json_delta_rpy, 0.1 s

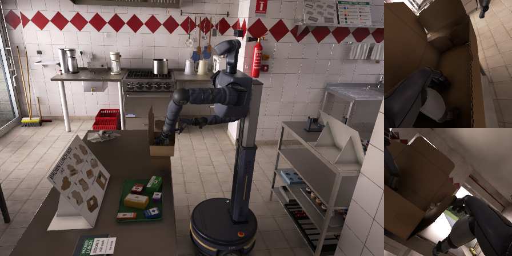R 386 -206 961, 76 -1 -64, 64 0 76, 96, tips 15 -9 124, 21 107 124, 4 102 125, -13 102 122, -28 101 104. L 481 16 897, 1 0 -100, -41 91 0, 51, tips 15 -13 124, 21 -79 125, 4 -81 125, -13 -81 121, -27 -83 110. Base. Camera 538 1677 1740, -14 -91 -38, -99 14 3

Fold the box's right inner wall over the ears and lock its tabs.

{"right": {"position": {"x": 1.1, "y": 10.5, "z": 3.5}, "rotation": {"roll": 0.0, "pitch": 2.3, "yaw": 0.0}, "thumb": {"thumb_x": -0.4, "thumb_y": -1.2, "thumb_z": -0.5}, "middle": {"middle_x": 0.0, "middle_y": 1.1, "middle_z": 0.0}, "ring": {"ring_x": 0.0, "ring_y": 1.0, "ring_z": 0.0}, "little": {"little_x": -0.3, "little_y": 1.7, "little_z": -0.8}}, "left": {"grip": 0.38, "index": {"index_x": -0.1, "index_y": -1.1, "index_z": 1.1}}}
